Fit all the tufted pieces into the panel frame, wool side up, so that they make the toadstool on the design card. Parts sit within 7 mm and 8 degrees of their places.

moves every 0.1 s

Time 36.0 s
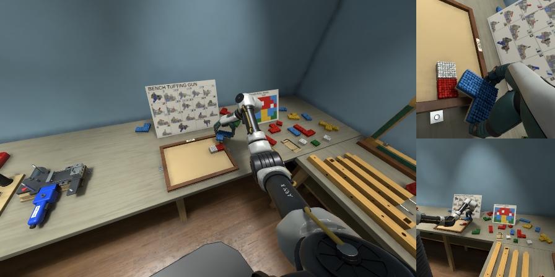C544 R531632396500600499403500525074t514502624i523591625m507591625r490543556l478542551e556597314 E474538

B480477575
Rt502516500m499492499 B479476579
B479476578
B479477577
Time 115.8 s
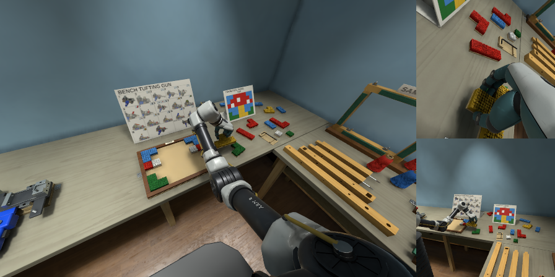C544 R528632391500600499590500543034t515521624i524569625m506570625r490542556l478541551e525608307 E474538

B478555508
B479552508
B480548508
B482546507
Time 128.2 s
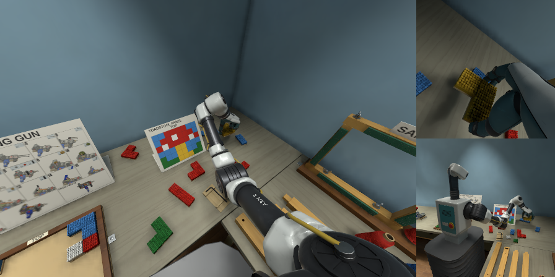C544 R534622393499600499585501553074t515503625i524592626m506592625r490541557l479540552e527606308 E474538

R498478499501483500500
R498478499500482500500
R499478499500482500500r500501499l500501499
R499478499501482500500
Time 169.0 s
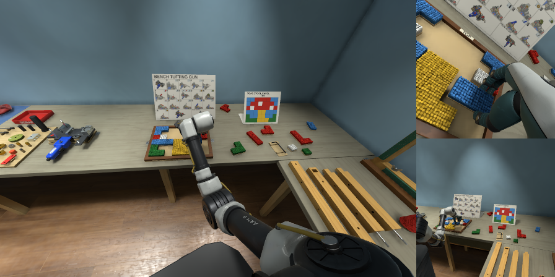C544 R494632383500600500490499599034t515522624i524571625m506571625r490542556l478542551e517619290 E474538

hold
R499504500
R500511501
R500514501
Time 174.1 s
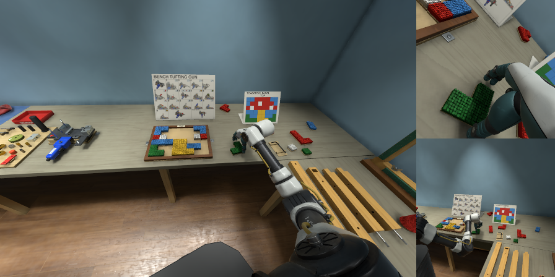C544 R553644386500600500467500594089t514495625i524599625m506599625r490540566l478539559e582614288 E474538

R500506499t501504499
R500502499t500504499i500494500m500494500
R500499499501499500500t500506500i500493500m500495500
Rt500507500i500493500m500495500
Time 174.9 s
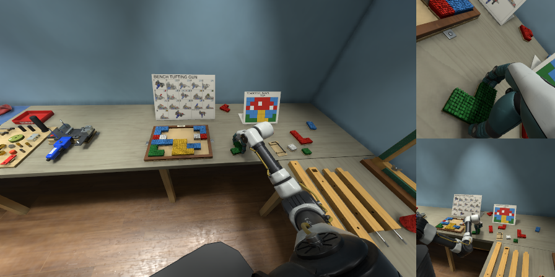C544 R553646386500600500467500594075t515501624i524590625m506591625r490540565l479539559e582614288 E474538

R500489499r500500497l501500497
R499482499m500492499r500500497
R498473498i499489500m500491499r500500497l500500498
R495467498r500500497l500500498
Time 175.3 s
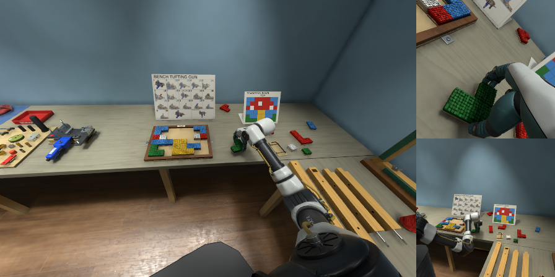C544 R552640386500600500467500594074t515502624i524590626m506591625r490540561l479539556e583612289 E474538

R485467497500502500500
R473473495500504500500r500501497l500501498
R461483494500505500500
R455492494500506500500l500501498
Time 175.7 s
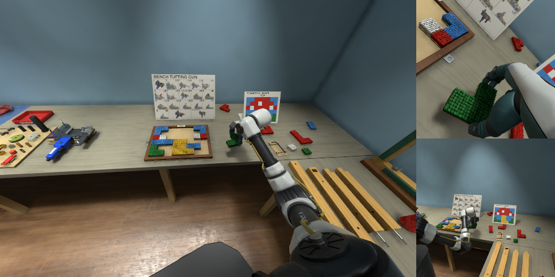C544 R542629385500600500471500596074t515501624i524590625m506590625r490541558l479540553e573615293 E474538

R451498493500507500500m500492500r499501498l500501498
R450502492500507499500
R449503492500506499500
R450503492500506500500r500502499l500501499
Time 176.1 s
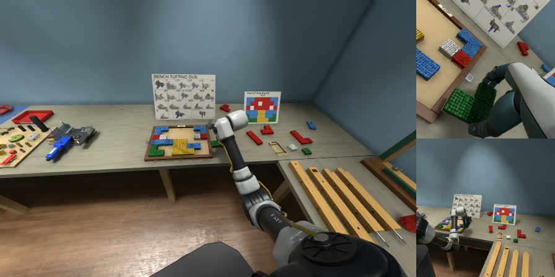C544 R522630382500600500481500598074t515501624i524590625m506590625r490542556l478541551e546623293 E474538

R454504493500506500500
R460505494500506500500
R472506495500504500500
R483507496500502500500
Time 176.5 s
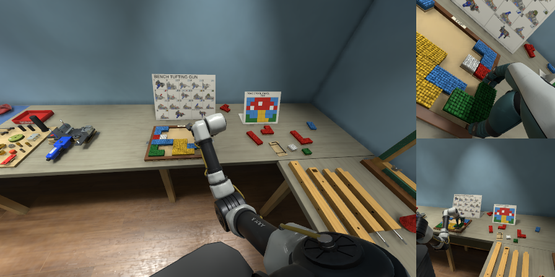C544 R505633380500600500489500599074t515501624i524590625m506590625r490543556l478542551e526623289 E474538

R492504498
hold
hold
R500498499
R500499499
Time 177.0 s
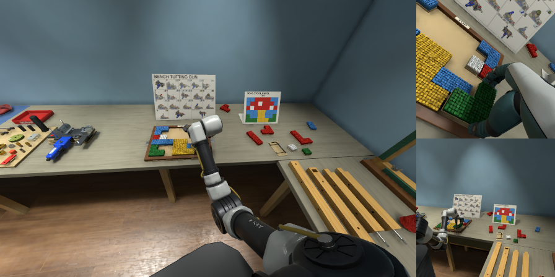C544 R503634379500600500489500599074t515501624i524590625m506590625r490543556l478542551e524623288 E474538

R501502498501501500500
R501505498
R500507498500501500500
R500507499
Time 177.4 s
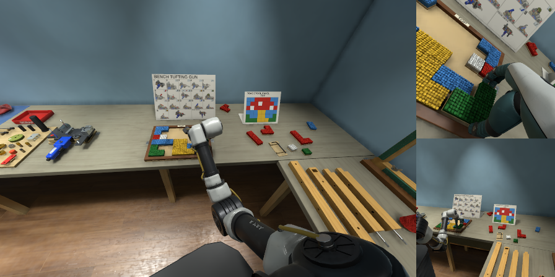C544 R503637379500600500490500600074t515501624i524590625m506590625r490543556l478542551e525624287 E474538

R499506499
R499505499
R499504499
R498503500
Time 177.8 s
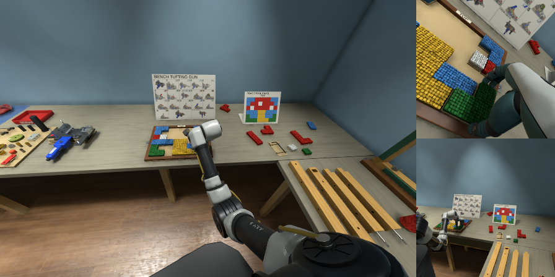C544 R503640379500600500491500600074t515501624i524590625m506590625r490543556l478542551e525625286 E474538

R498503500
R499504500
R501505499
R501504498
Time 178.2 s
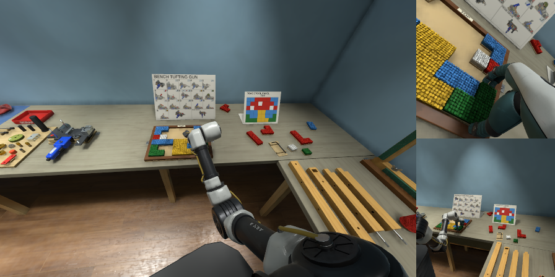C544 R503642380500600500491500600074t515501624i524590625m506590625r490543556l478542551e525625285 E474538

R500503498
Rt501514500i500493500m500494499
R500499499t500505500i500497500m500498500
R500499499t500499500i500501500m500501500
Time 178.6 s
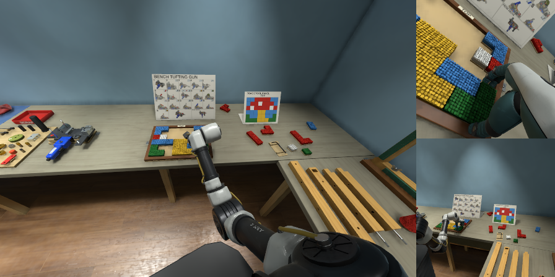C544 R503644380500600500491500600075t515501624i524590625m506591625r490543556l478542551e526626285 E474538

Rt500497500i500503500m500503500
Rt500495500i500505500m500505500
Rt500495500i500506500m500506500r500498504l500498503
Rt500495500l500499503
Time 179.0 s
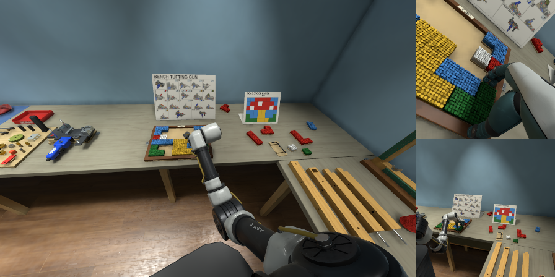C544 R503644380500600500491500600085t515496624i524596625m506596625r490543556l478542551e526626285 E474538

Rt500498500r500498507l501498505
Rr500500504l501499503
Rr500500504l501498503
Rt501500500r500500502l501499503
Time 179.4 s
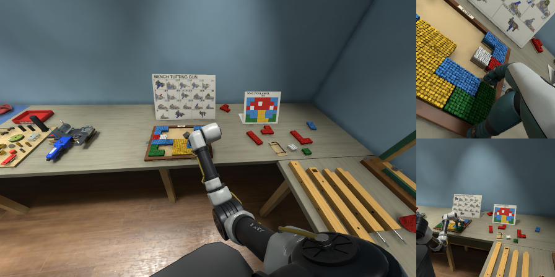C544 R503644380500600500491500600089t515494624i524598625m506598625r490541563l479539557e526626285 E474538

Rr500500502
Rt501501500r500500502l500500502
R499497499
R499492499r500499501
R500484499t500499500i500501500m500501500
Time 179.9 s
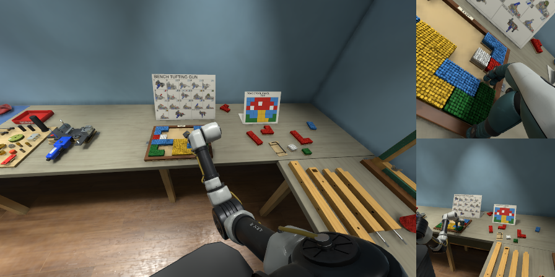C544 R503642379500600500491500600088t516495624i524598625m506598625r490541566l479539559e525626285 E474538

R502475503500498500500t499500500
R505470510500496500500
R511475521500493500500t500501500
R516485531500489500500
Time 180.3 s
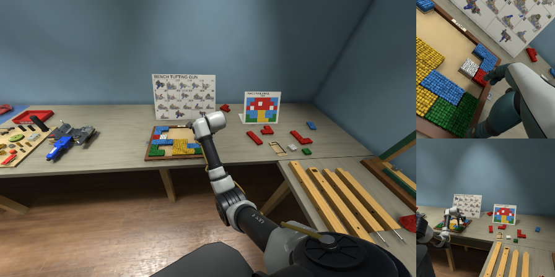C544 R507632386500600500482500598089t515495624i524599625m506599625r490540566l479539559e528621293 E474538

R520494539500486500500
R520500540501486500500
R519502538501486500500
R517502534501487500500
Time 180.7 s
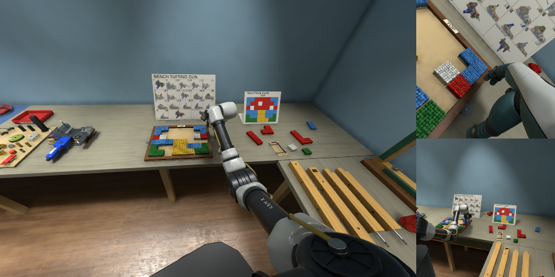C544 R515633403500600499462501593089t515495624i524599625m506599625r490540566l479539559e536611306 E474538

R512501525501491500500
R508500516501494500500
R503499507
hold
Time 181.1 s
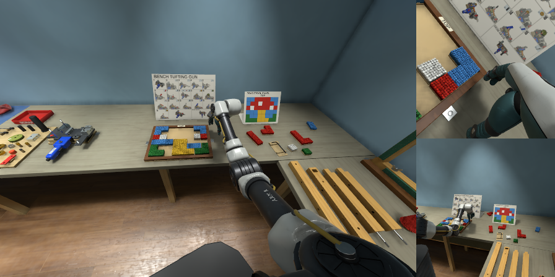C544 R518633410500600500455500589089t515495624i524599625m506599625r490540566l479539559e538603312 E474538

hold
hold
B501499499
R500498499 B505493491
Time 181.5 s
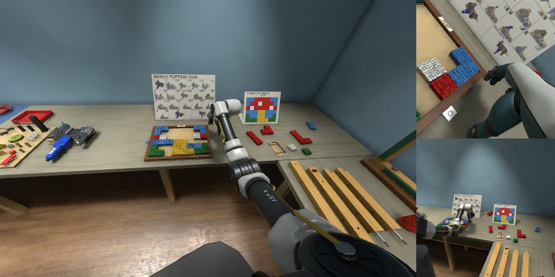C544 R518633410500600500455500590089t515495624i524599625m506599625r490540566l479539559e538603312 E474538

B512483475
B521471459
B528460445
B531454438
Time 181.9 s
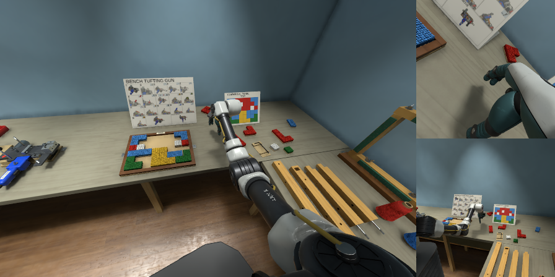C544 R519634410501600500456500590089t515495624i524599625m506599625r490540566l479539559e535603310 E474538

B532452435
B530454437
B526461446
B520470458
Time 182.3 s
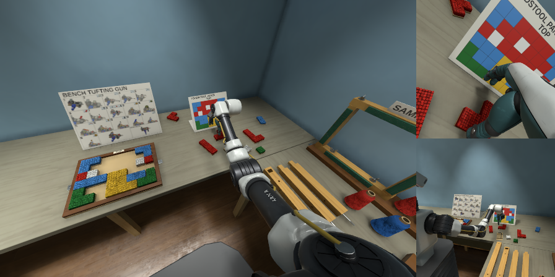C544 R518634409500600500456500590089t515495624i524599625m506599625r490540566l479539559e535603309 E474538

B512482474
hold
hold
R498497497
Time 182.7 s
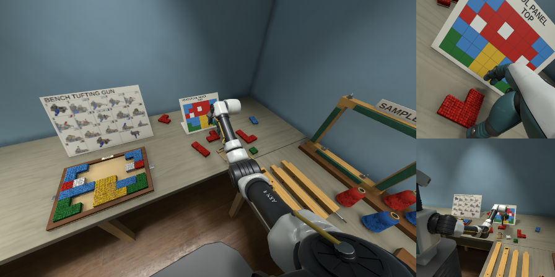C544 R517633409500600500455500589089t515495624i524599625m506599625r490540566l479539559e538604311 E474538

hold
hold
hold
hold
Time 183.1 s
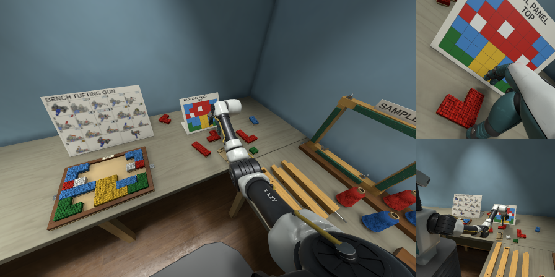C544 R518634410500600500455500590089t515495624i524599625m506599625r490540566l479539559e538603311 E474538

hold
hold
hold
R500504499
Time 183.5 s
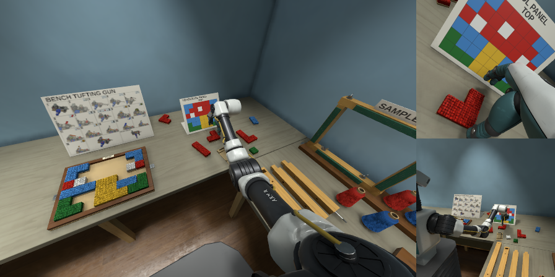C544 R518634410500600500456500590089t515495624i524599625m506599625r490540566l479539559e538603312 E474538

R500510499
R500516498
R499516498
R499514498
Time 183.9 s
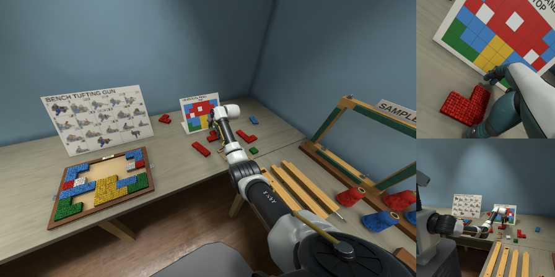C544 R518641410500600500455500590089t515495624i524599625m506599625r490540566l479539559e538605311 E474538

R500510498
R500508499
R500507499t500506500i500495500m500495500
R500504499
